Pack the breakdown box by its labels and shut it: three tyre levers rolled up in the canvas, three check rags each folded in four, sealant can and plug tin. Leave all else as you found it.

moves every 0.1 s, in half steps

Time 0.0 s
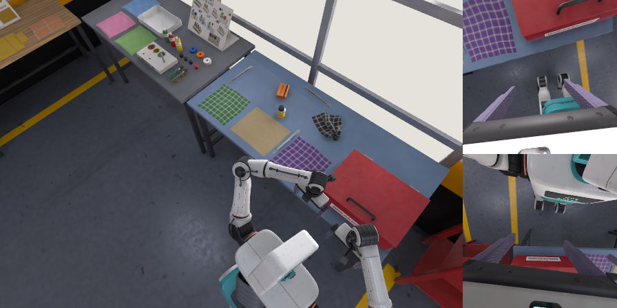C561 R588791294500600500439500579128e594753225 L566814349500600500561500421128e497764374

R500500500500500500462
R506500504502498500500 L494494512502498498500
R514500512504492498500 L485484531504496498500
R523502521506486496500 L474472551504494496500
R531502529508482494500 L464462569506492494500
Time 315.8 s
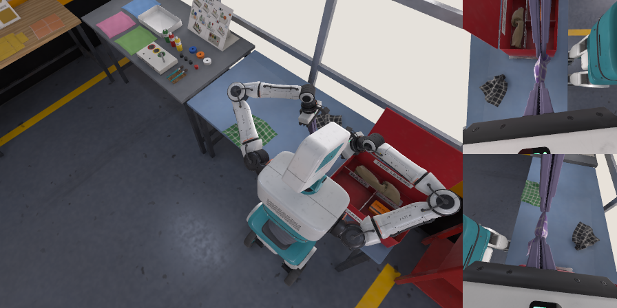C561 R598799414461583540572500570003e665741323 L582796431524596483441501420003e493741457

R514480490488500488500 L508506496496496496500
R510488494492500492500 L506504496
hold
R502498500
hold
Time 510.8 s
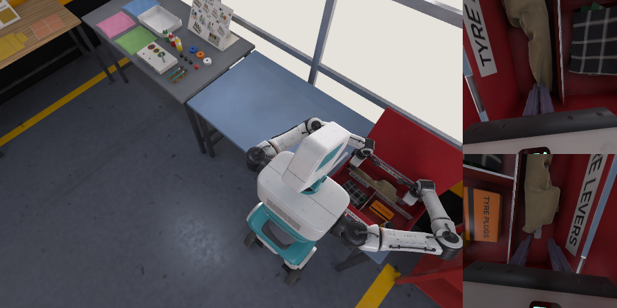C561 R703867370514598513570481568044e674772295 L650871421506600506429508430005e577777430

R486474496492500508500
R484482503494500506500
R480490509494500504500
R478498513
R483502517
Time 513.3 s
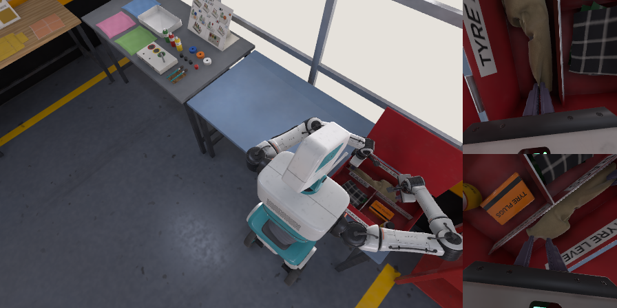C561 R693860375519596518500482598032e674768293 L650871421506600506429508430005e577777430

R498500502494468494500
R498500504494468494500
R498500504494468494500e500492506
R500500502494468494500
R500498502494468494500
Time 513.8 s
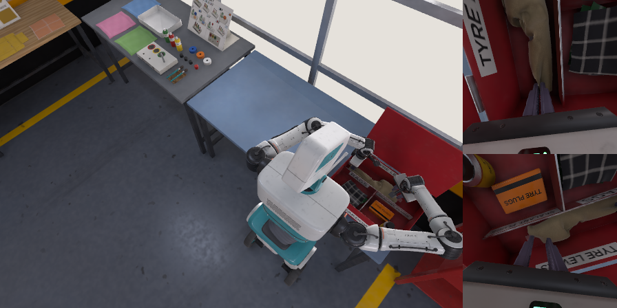C561 R693860376519596518471488595032e674767295 L650871421506600506429508430005e577777430

R498498502494468494500
R500500504494468494500
R504506510492468496500
R509514518490470498500
R513518524490474500500
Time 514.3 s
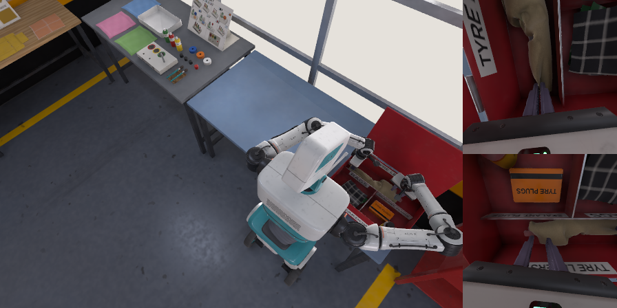C561 R694862379517597517441497581032e674767298 L650871421506600506429508430005e577777430

R515520524492480502500
R515518520492484502500
R511514516494488502500
R506508510498494500500
hold
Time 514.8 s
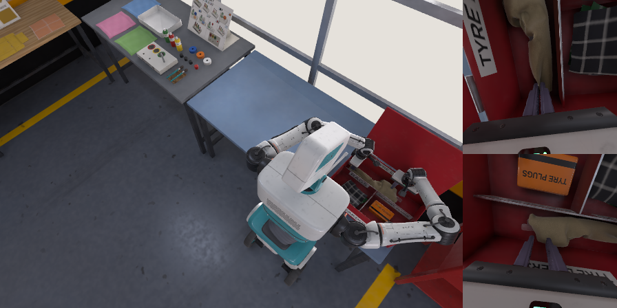C561 R697866383513598513430500572032e675769307 L650871421506600506429508430005e577777430

hold
R500500500500500500500
hold
hold
R500510500
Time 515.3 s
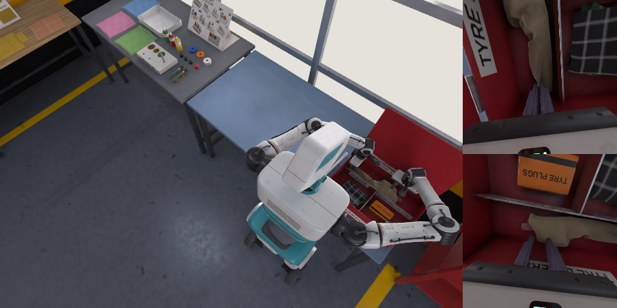C561 R697866383514598513430500572032e675769307 L650871421506600506429508430005e577777430

R500518500
R500522500
R500522502e500506512
R500524502e500506512
R500522502e500508510
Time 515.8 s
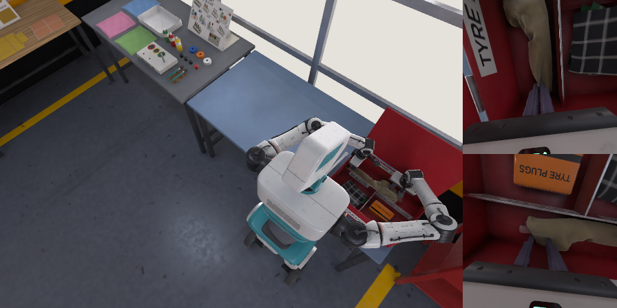C561 R697871384514598513430500572032e675771309 L650871421506600506429508430005e577777430

R500512500
hold
R500504498
hold
R500504498500500500492
hold
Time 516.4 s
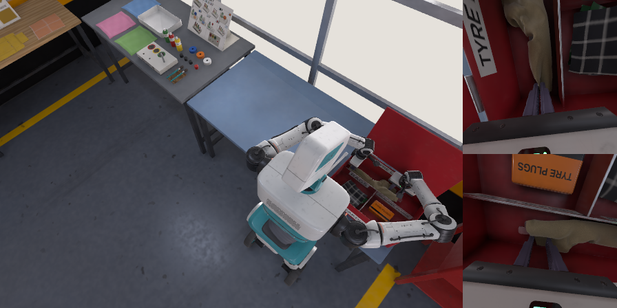C561 R697873384514598513430500572032e675772310 L650871421506600506429508430005e577777430

hold
hold
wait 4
R500502498498500500492
hold
hold
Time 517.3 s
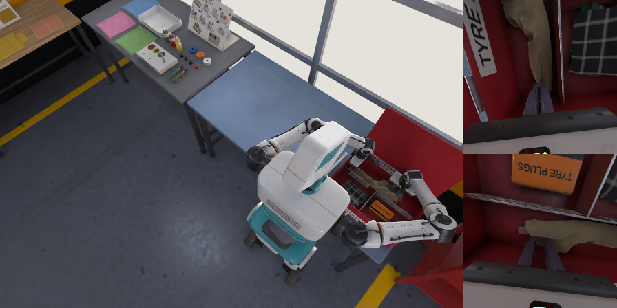C561 R697873384513598513430500572024e675772310 L650871421506600506429508430005e577777430

hold
hold
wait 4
R500502500500500500492
R500502500500500500492
R500502500500500500492
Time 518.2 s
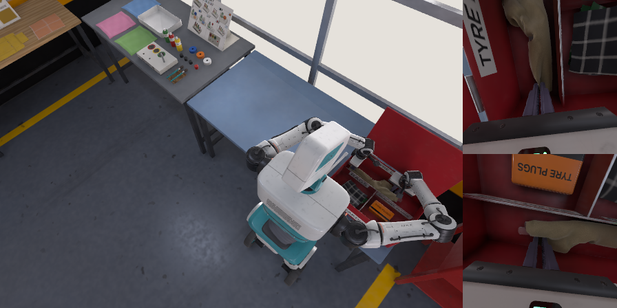C561 R697873384513598513430500572007e675772310 L650871421506600506429508430005e577777430

R500502500500500500494
hold
hold
hold
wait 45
R502496498 L502496502502500498500
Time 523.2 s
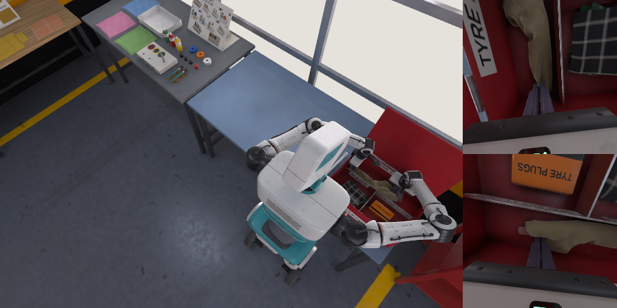C561 R697873384514598513430500572002e675772310 L650871421506600506429508430005e577777430

R502490498 L504492502504500496500
R502484498 L506486504504500496500
R502480496 L506482504506500496500
R504478496 L508480506506500494500
R504478496 L508480506506500494500
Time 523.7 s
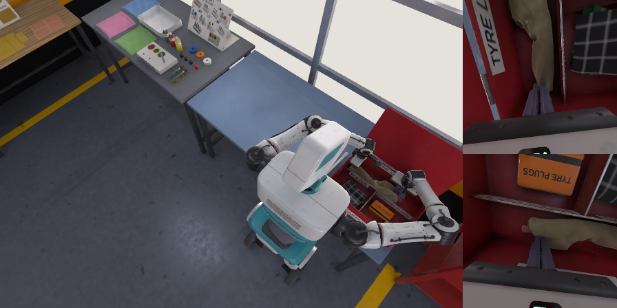C561 R698868383513598513430500572002e675770308 L652867422511599511429515431005e576773431

R502480494 L506480506504500494500
R502480494 L504478504504500496500
R502478496 L504478504504500496500
R502480494 L504480502504500498500
R502480494 L504480504502500498500
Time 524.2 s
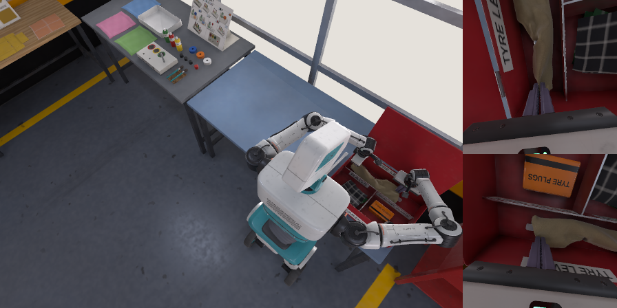C561 R698863381513598513430500572002e675768304 L653862422514598514430520432005e576769432

R502480494 L504480502502500498500
R502482494 L502480502
R500484494 L502482502502500498500
R502486496 L502486502502500498500
R502490498 L500488502502500498500e500484498
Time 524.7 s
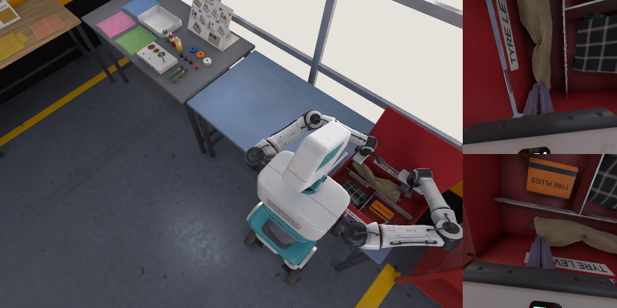C561 R698858380513598513430500572002e675766302 L654857423516598515430522432005e575766432

R502494498
hold
L500500500
hold
hold
hold
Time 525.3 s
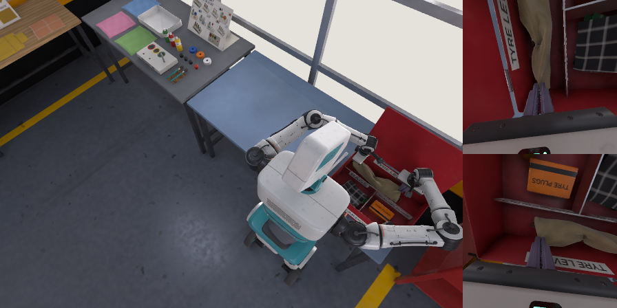C561 R698858380513598513430500572002e675766302 L654856423516597516430523432005e575765432

R500494498 L500494500
R500488498 L500488500
R502480498 L500482500
R502476496 L500478500
R504474494 L500478500
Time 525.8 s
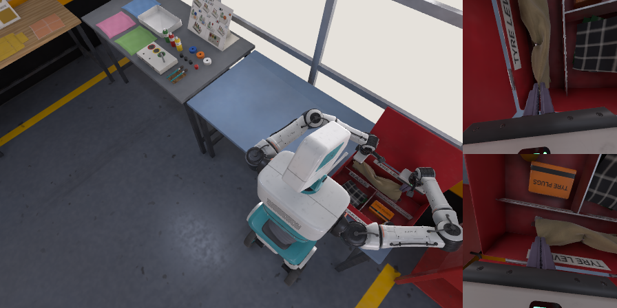C561 R699854379513598513430500572002e674765300 L654853423517597515430523432005e575763432

R504474494 L498478500
R502474496 L500478500
R502474496 L500476500
R502474496e498486498 L500476500
R502476494e498486498 L500478502
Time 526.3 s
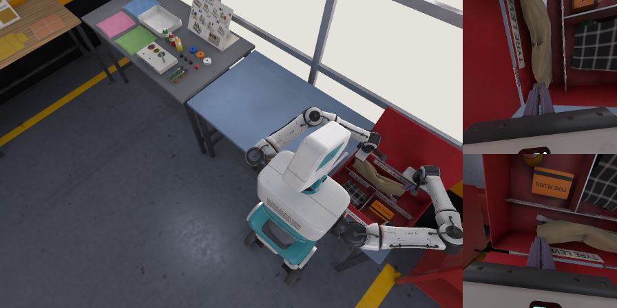C561 R699847378513598513430500572002e674762298 L654847423516597516430523432005e574760433

R504476496 L500480502
R504480496 L500482500
R502482496 L500486500
R502488496 L500488500
R502494498
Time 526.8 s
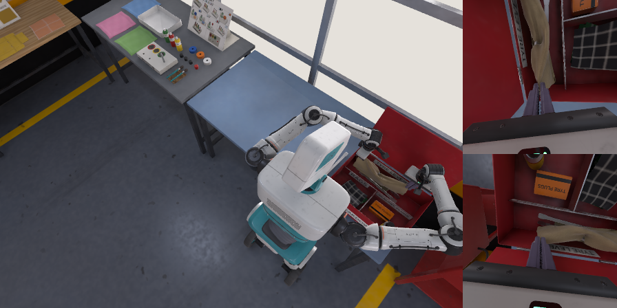C561 R700842377513598513430500572003e673760296 L654843422516597515430523432005e573758433

hold
hold
hold
hold
hold
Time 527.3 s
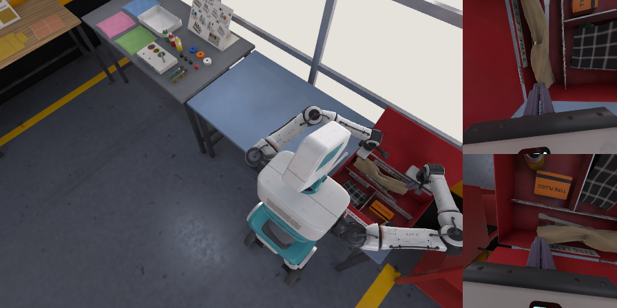C561 R700842377513598513430500572003e673760296 L654843423516597516430523432005e573758433

hold
hold
hold
hold
R500490500 L498490500
R500480498 L498482500
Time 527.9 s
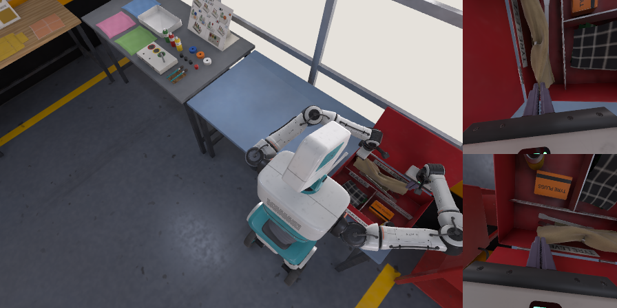C561 R700841377513598513430500572003e673760296 L654842422516597516430523432005e573758433

R500472498 L498472500
R500466496 L496468498
R498464496 L496464498e494474496
R498464494 L496464498
R498462494 L494466496
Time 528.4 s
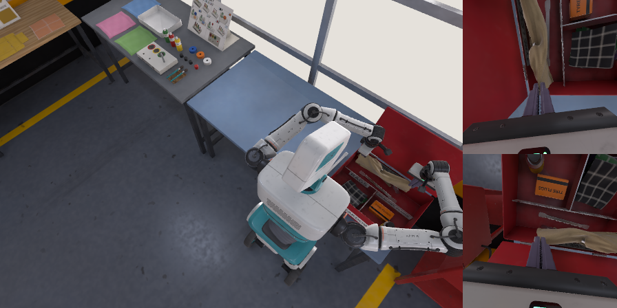C561 R699832376513598513430500572003e672758295 L654834422517597516430523432005e572753432

R496464494 L492466496
R494464496498500500500 L492466496500498502500
R494464494 L492464496498498502500
R494464492 L490466494498500502500
R492464492e494480496 L488466494498500502500
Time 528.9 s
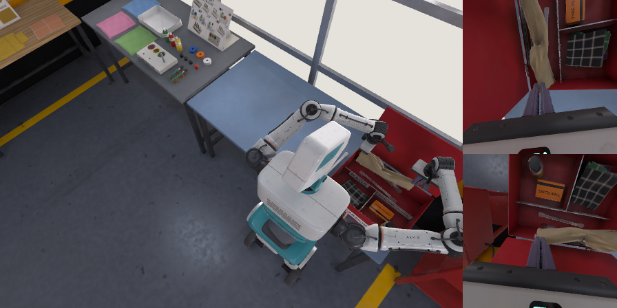C561 R698822375513598513430500571003e671755293 L652824421516598514430521431005e570748433

R492466492498500500500 L488466494498500504500
R492466494 L490466494
R492466494 L490466494
R490464492 L488466494498500502500e492478496
R490464492498502502500 L488466494
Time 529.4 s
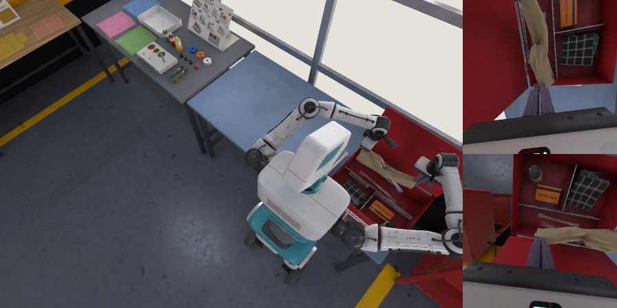C561 R695813373513598512430500571003e670751292 L649815419514598513430519431005e568744432

R492464492 L488466496498500504500
R492464492498500500500 L488468494
R492466492496500500500 L488468494498500502500
R490466492 L488466494498500502500
R490466494498500502500 L488466494
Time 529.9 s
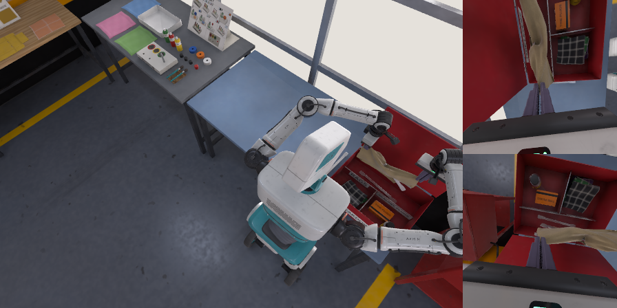C561 R692804372511599511430500572003e669748292 L646806417512599511429516431005e566740432

R490468494 L488468494498500502500
R492472494498500500500 L490472494
R494476494498500500500 L492478498
R496482496 L494484498500500502500
R498490498 L496492498e500490492
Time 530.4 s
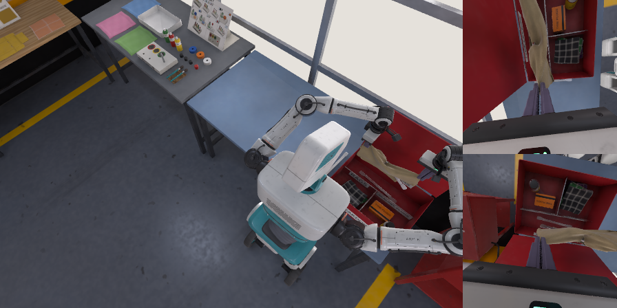C561 R690797371510599510430500571003e668746292 L644800416511599510429515431005e565737431

R500496498498500500500
R502500498
hold
hold
hold
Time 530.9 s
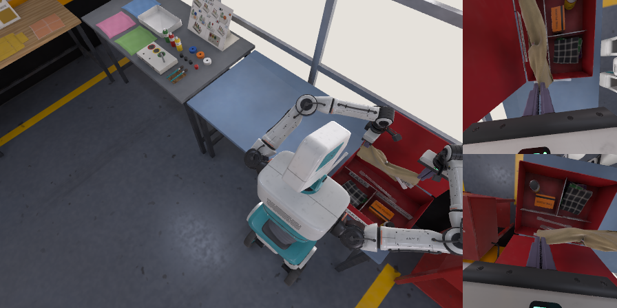C561 R690796370509599510430500571003e668746292 L644799416511599510429515431005e565736430

hold
hold
hold
hold
hold
R498500500 L496500504
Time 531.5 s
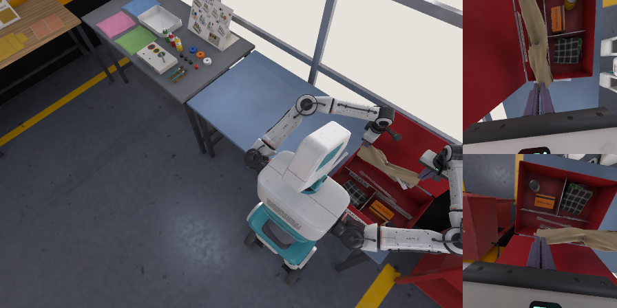C561 R690796370509599510430500571003e668746292 L644799416511599510429515431005e565736430

R488498506 L486498510
R475498517 L473498517
R459496525e497482522 L457498527
R449496532498502500500e495478526 L447496534498498502500
R445494534e495480530 L441494536
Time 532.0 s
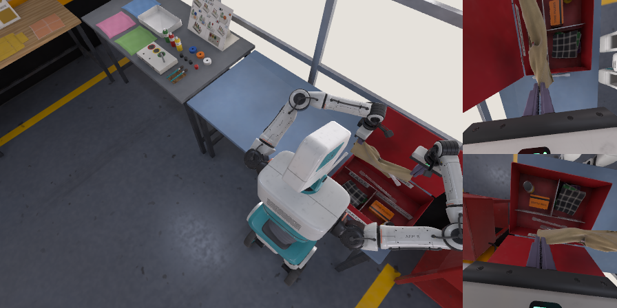C561 R682796376509599509430500572003e668743296 L636798421511599510429515431005e557734438

R445496536e495482532 L441496536
R443496536e493480534 L443496536
R443494534e491480536 L443496536
R443494534498500502500e491482536 L443496536500500504500
R445496534e491482538 L443496536
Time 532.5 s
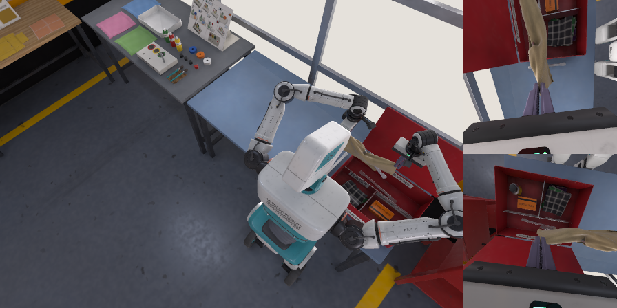C561 R668795384509599509430500572003e666738305 L622797430511599509430514430005e542733447

R445500534e489482538 L443498534498500502500
R443500532 L441498532
R441498532 L441498532498500502500
R441500532498500502500 L443500532
R443502530 L443500532500500504500e446506516
